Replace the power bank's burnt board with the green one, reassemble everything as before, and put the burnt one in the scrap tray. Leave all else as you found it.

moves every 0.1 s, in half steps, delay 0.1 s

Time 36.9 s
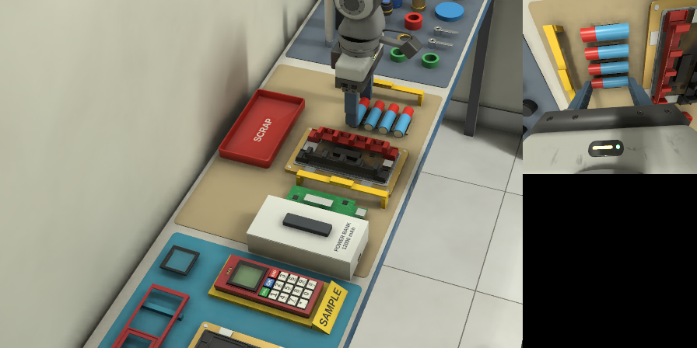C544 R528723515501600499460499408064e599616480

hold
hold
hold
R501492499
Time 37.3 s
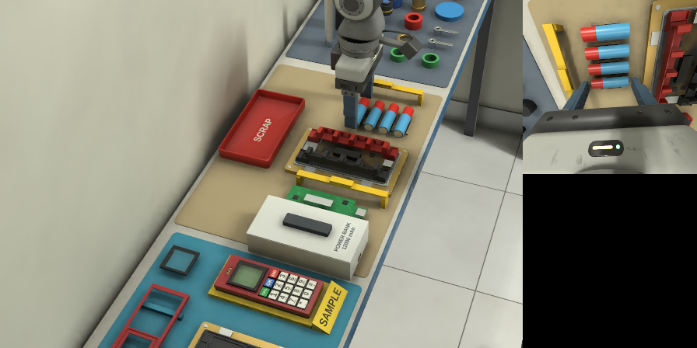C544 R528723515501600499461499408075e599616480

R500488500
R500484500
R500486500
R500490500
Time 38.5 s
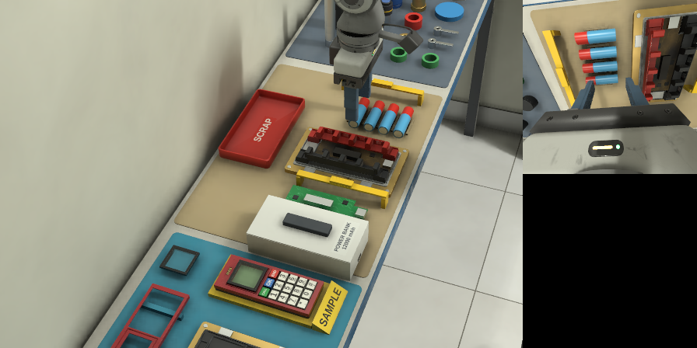C544 R527717509501600499460499408051e601614477

R481486413
R485504433
R491518460
R498526483499500499500
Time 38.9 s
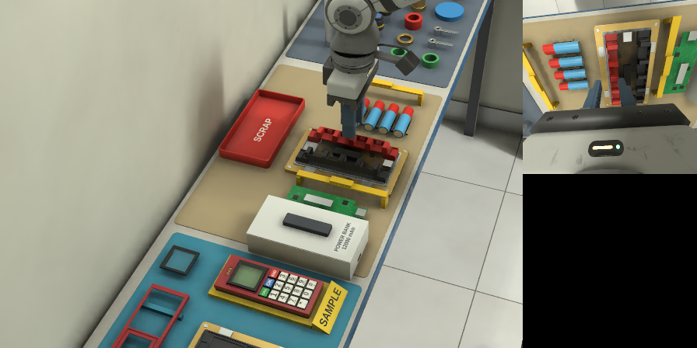C544 R524715494501600499460500408029e601612469

R500524494
R499514499
R500506500
hold
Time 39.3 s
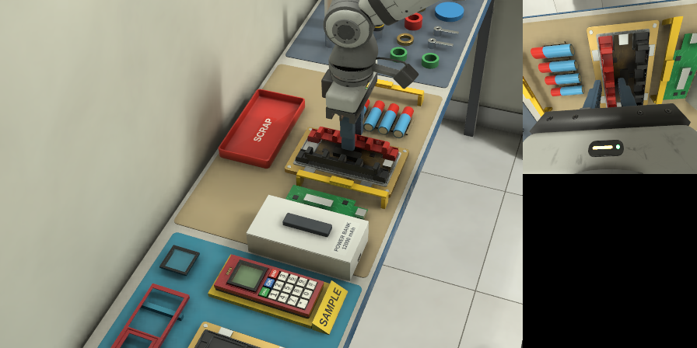C544 R524719493502600499460500408029e599613469

hold
hold
R500500500500500500471
hold
hold
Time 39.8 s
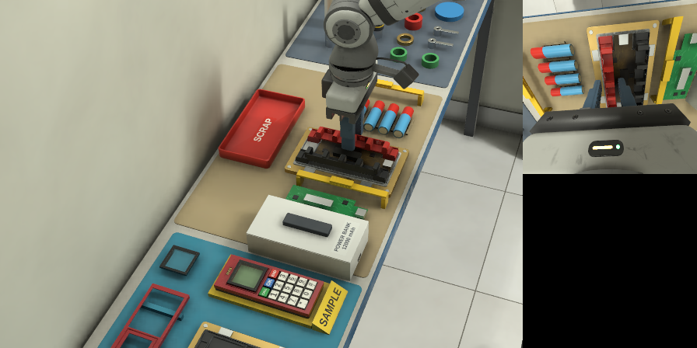C544 R524719493502600499460499408026e599613469

hold
hold
hold
R500492500
R500482503
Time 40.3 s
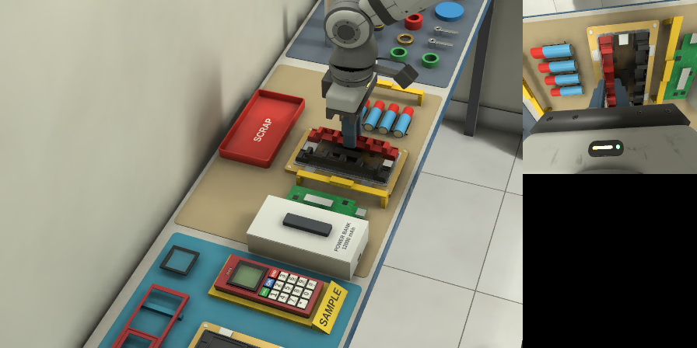C544 R524719492502600499460499408016e599613469

R495476515
R489478539
R479486567
R473494589
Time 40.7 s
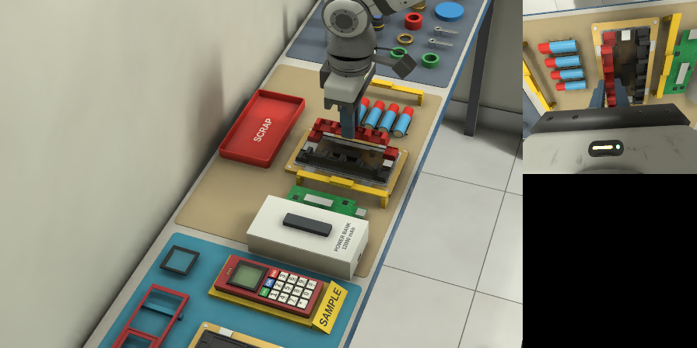C544 R523716496502600499460499408016e600613470

R468502602
R468510604
R468516602
R471520596
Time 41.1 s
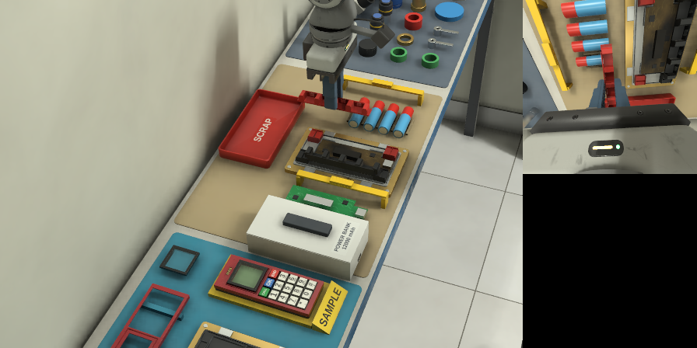C544 R517716515502600498460499408016e594621480

R476526581
R484532554
R492532526
R497526508
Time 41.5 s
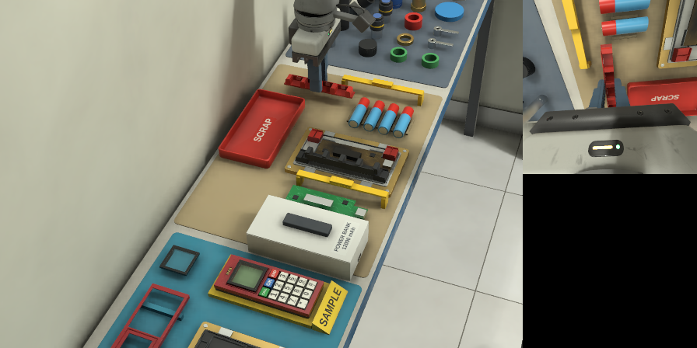C544 R512721531502600498460499408016e587631489

R499516501
hold
hold
R501500499500500500513
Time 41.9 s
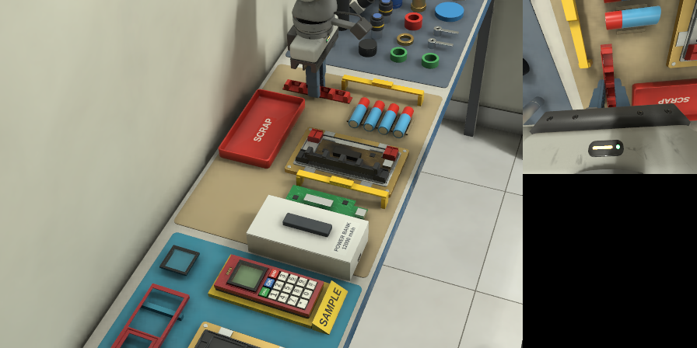C544 R511724532502600499460499408016e586633490

hold
hold
hold
R500498500
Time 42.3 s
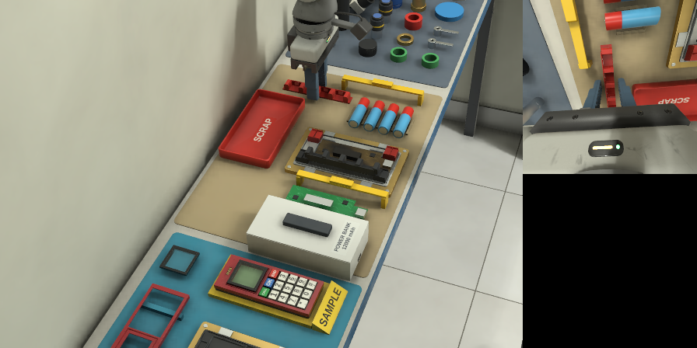C544 R511725532502600499460499408029e586633490

R501486499
R502472490
R505458463
R508454431
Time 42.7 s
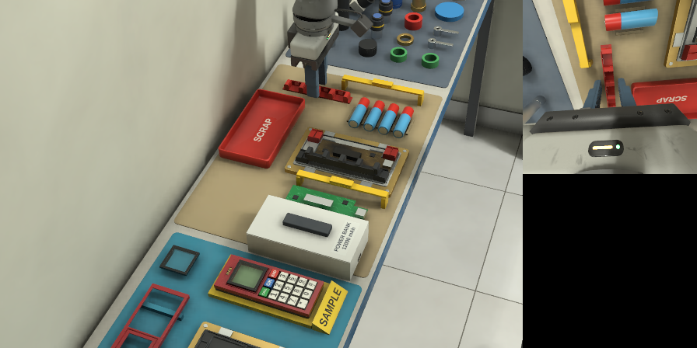C544 R511722531502600499460499408029e587631489

R514458404
R514470390
R516482383
R515490382
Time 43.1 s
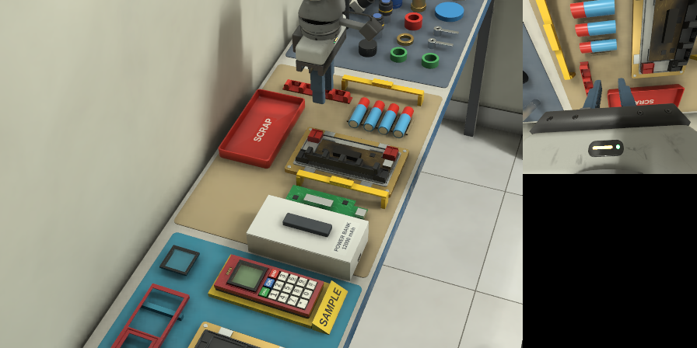C544 R514714514501600499460500408029e592622480

R518498382
R516504386
R515514400
R510522421
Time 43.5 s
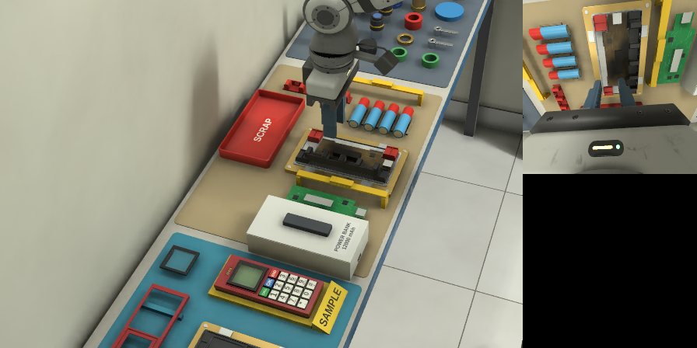C544 R517714491502600499460500408029e597615468

R505528455
R502526482
R501516499499500501500
hold
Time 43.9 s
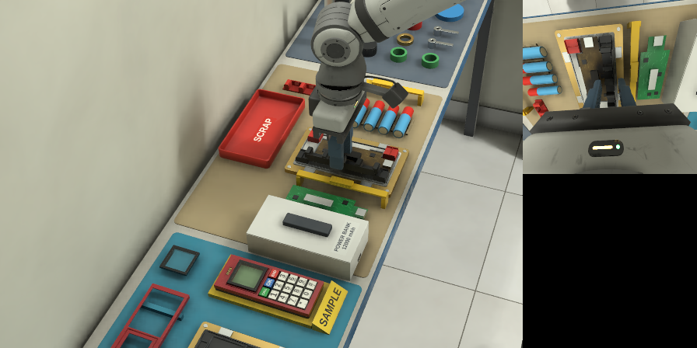C544 R518718480502600499460500408029e597614464

hold
hold
hold
R500500500500500500471
hold
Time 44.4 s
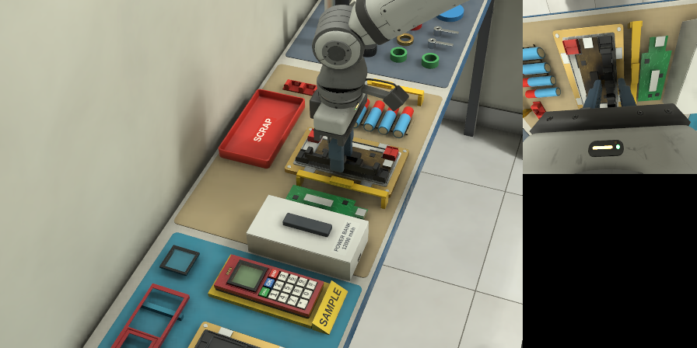C544 R519719480501600499460499408029e597614464

hold
hold
hold
hold
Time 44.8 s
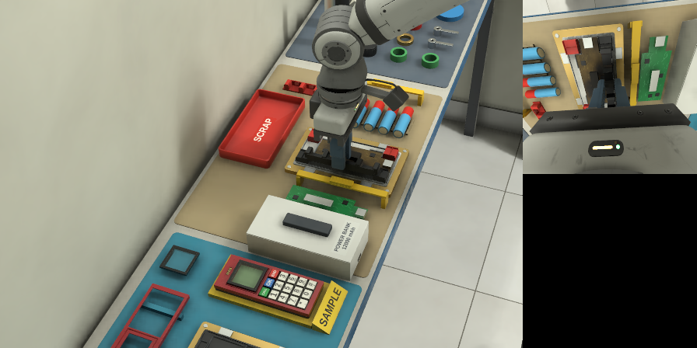C544 R519719480501600499460499408016e597614464

R500494500
R500482500
R486474499
R463472498
R434478498
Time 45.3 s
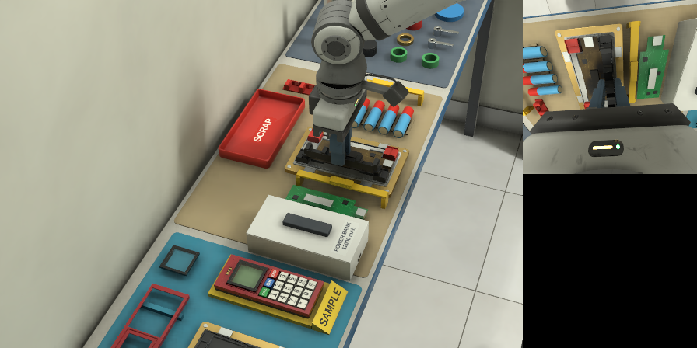C544 R518716480501600499460499408016e597614464

R411484497
R398492495
R393502494
R398514495
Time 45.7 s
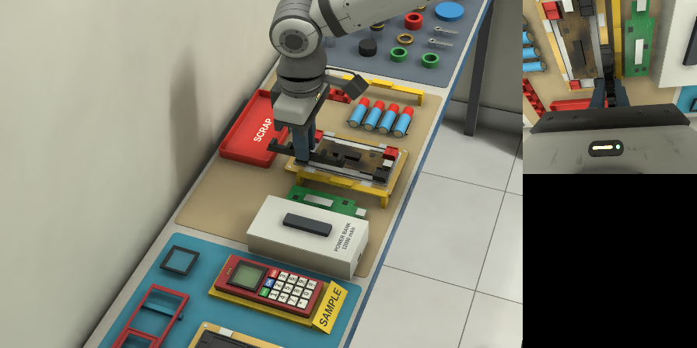C544 R502713480502600499460499408016e587622464

R404528495
R424538496
R453546499
R480540499
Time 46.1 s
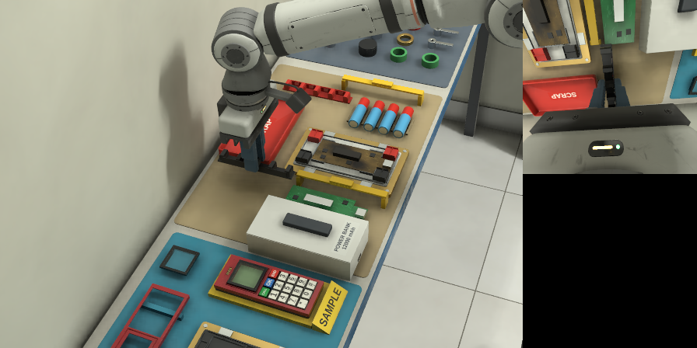C544 R483718479502600499460499408016e572640465

R494528500
R499516499
hold
hold
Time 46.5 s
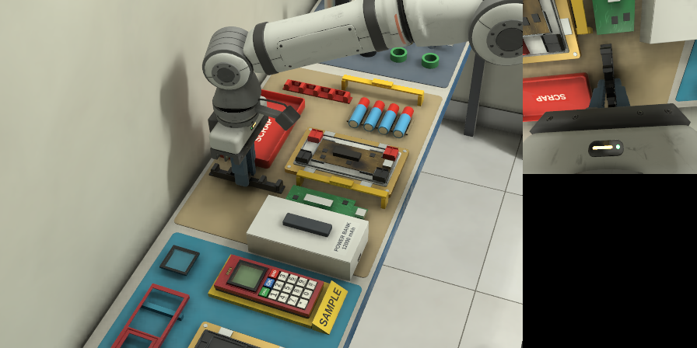C544 R480724478501600499460499408016e569645465

R501500501500500500513
hold
hold
hold
hold
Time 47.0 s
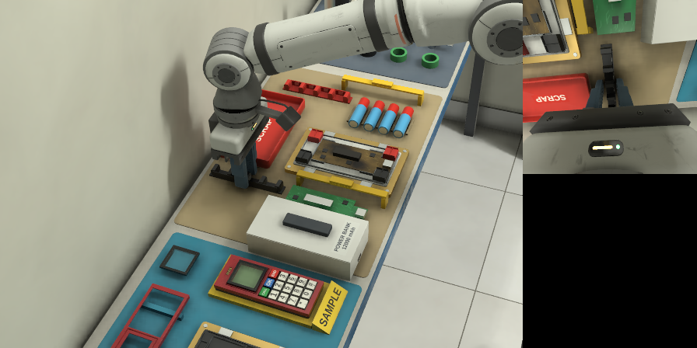C544 R480725479501600498460499408027e569645465

hold
R501498499
R503486500
R510472502
R539460508
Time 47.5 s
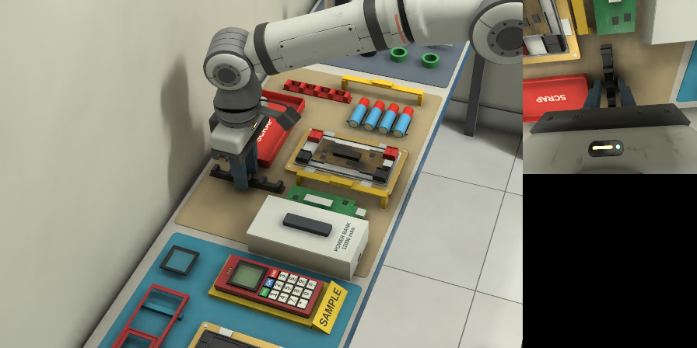C544 R480724478501600499460499408029e569644465

R571458514
R600464518
R611478521
R616492522
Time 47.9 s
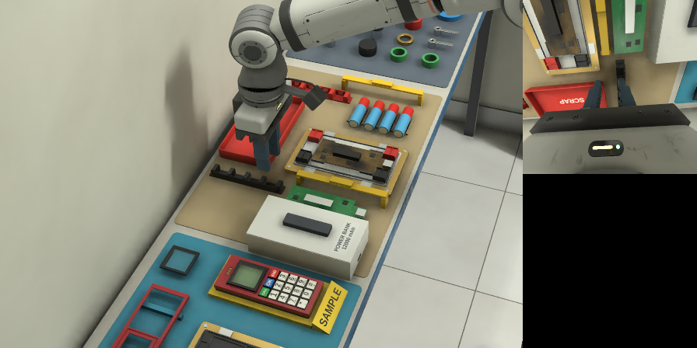C544 R492716481501600499460499408029e579630466

R615502523
R601514520
R580524517
R548528508
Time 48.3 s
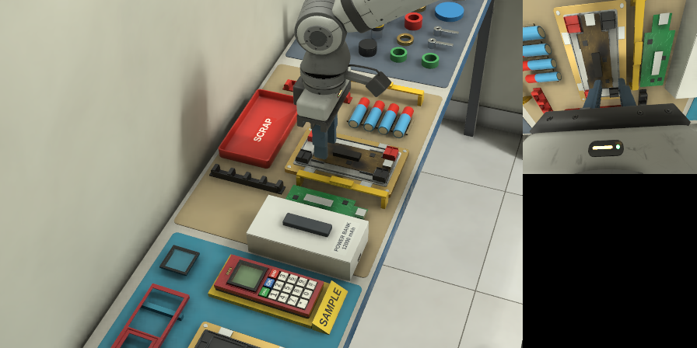C544 R515716485501600498460499409029e595616466

R522526504
R504516502
hold
hold
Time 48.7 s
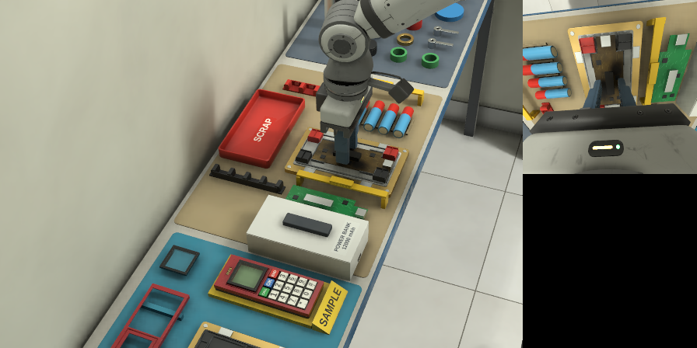C544 R521721487501600498460499408029e597614467

hold
hold
R501500499500498500471
hold
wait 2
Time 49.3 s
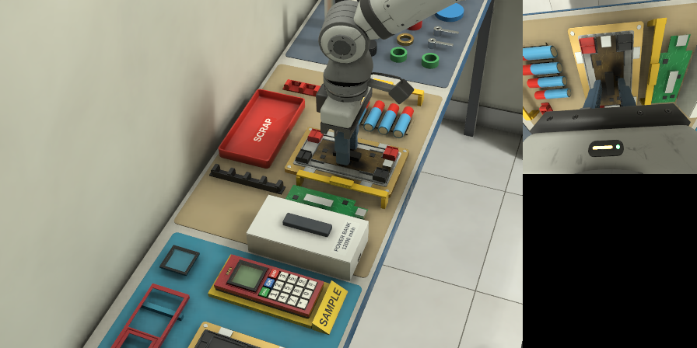C544 R521721487501600499460499408027e597614467

hold
hold
R500492500
R500478500
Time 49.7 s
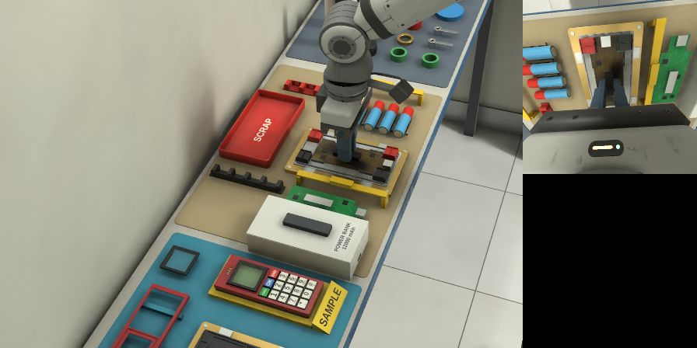C544 R521721486501600499460499408013e597614467

R494468503500496500500
R488470508500486500500
R479478513501474499500
R475486517501464499500
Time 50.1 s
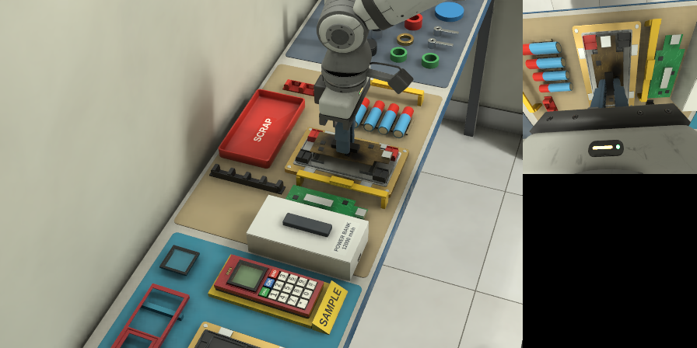C544 R520717487501600499464499407013e598613467

R472490517500460500500
R471496518500458500500
R471496518500458500500
R471498518501458501500
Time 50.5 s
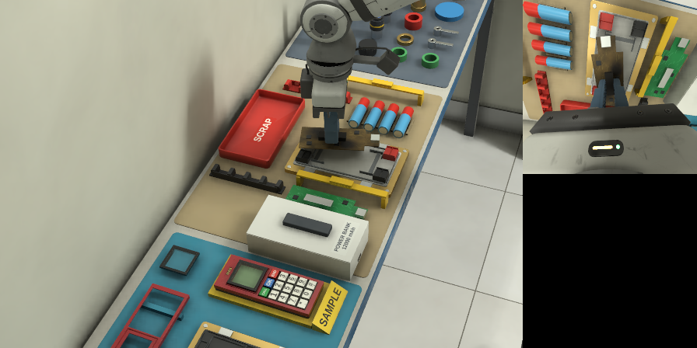C544 R515714491502600499490499401013e595616468

R471498518500460500500
R471498518500460500500
R469500520500458500500
R472500520501458501500
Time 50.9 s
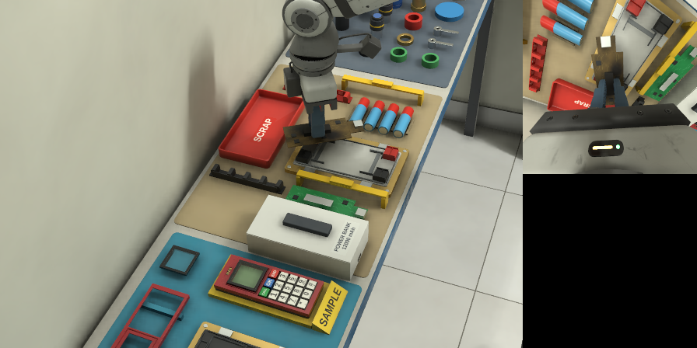C544 R509714494502600499518499402013e590620470

R472500520500458500500
R471500518500460500500
R471502518500460500500
R471502518501458501500
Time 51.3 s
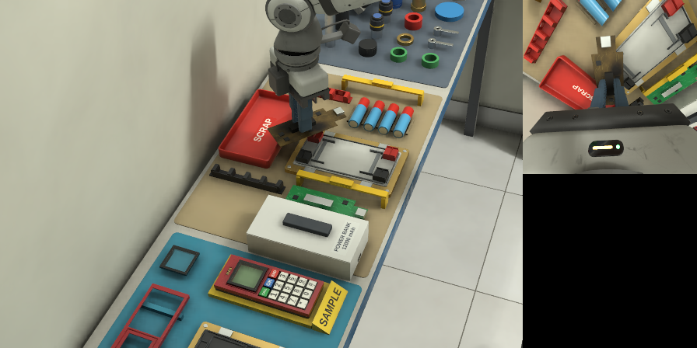C544 R503714498502600500546499411013e586625473

R471502518500458500500
R469504520500458500500
R471504518500460500500
R471506518501460501500
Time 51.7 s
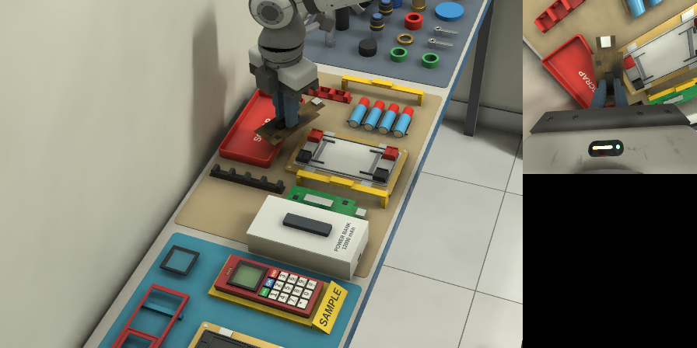C544 R497715502502600500569499428013e581631475

R472506517500460500500
R471510518500460500500
R477512516500466500500
R484512512501476501500
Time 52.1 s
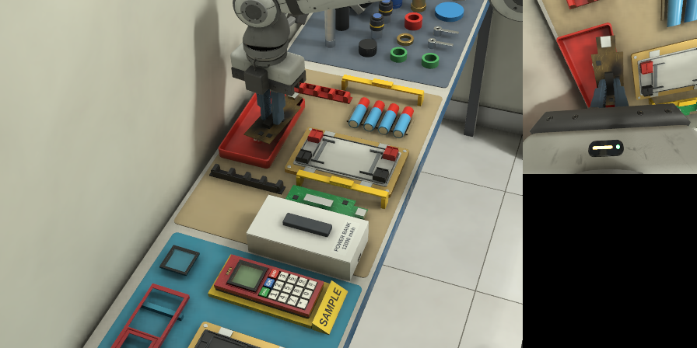C544 R491716505502600500587499450013e576638477

R493508507501488501500
R497506503500496500500
hold
hold
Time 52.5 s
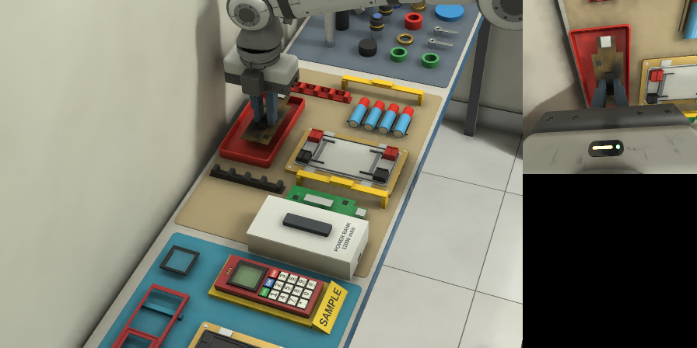C544 R489719507501600501592499460013e575641478

hold
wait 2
R503506497500498500500
R503514495
R503518495
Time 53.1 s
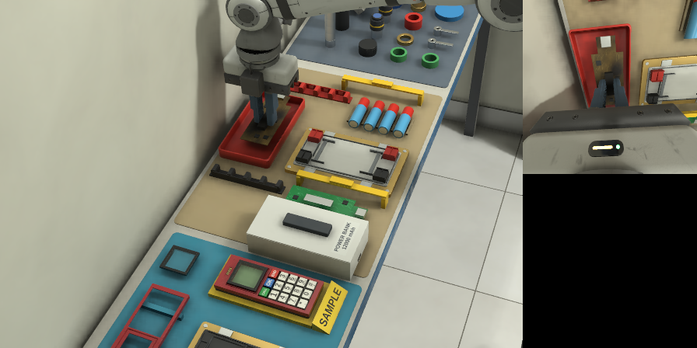C544 R489719507501600500592499461013e574641478

R501518499
R500516500
R500514500
hold
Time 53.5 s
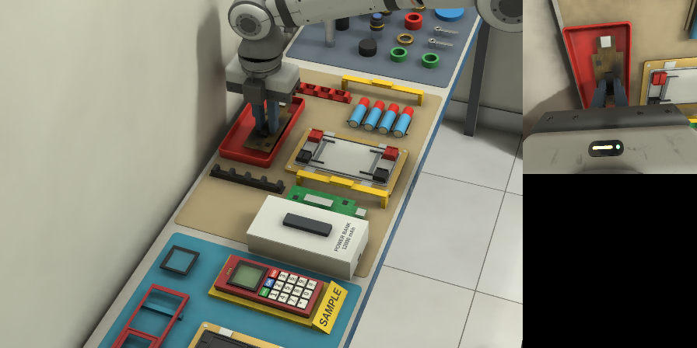C544 R489723506501600500592499461013e574641478

hold
R500500500501500499500
hold
R500500500
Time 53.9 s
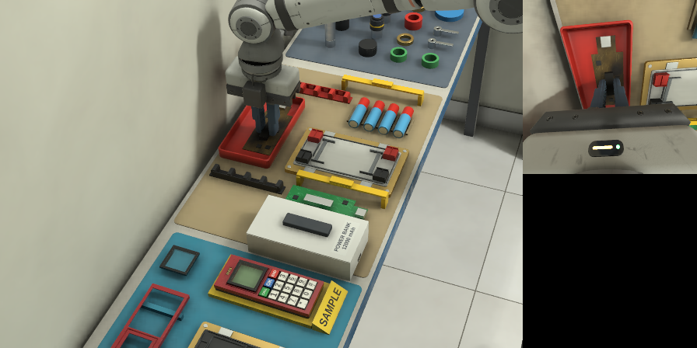C544 R489724506502600501592499461013e574642478

R500500500500500500514
hold
hold
hold
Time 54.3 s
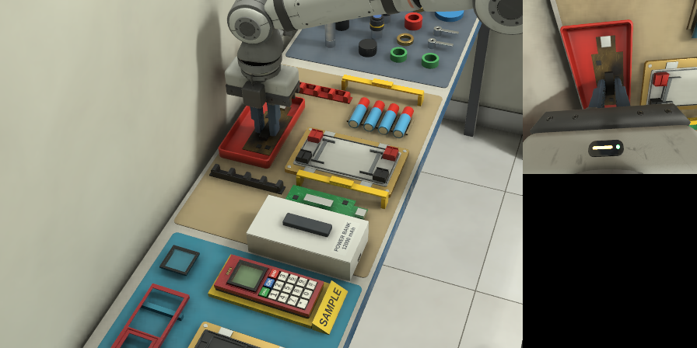C544 R489724506502600501592498461021e574642478

hold
hold
R501492499
R501480499500502500500
R506470492500510500500
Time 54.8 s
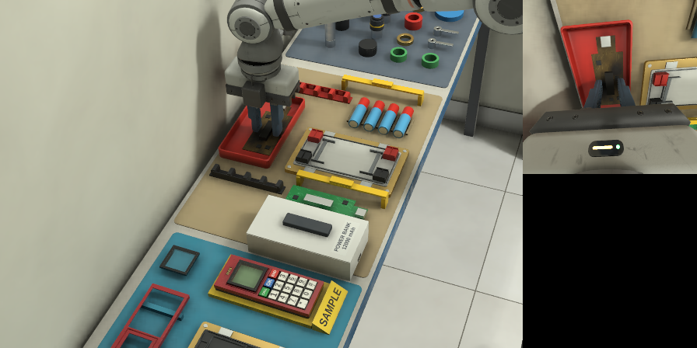C544 R489723506502600501592498461027e574642478

R510470481500522500500
R514476468500532500500
R516482461500538500500
R516486458500540500500
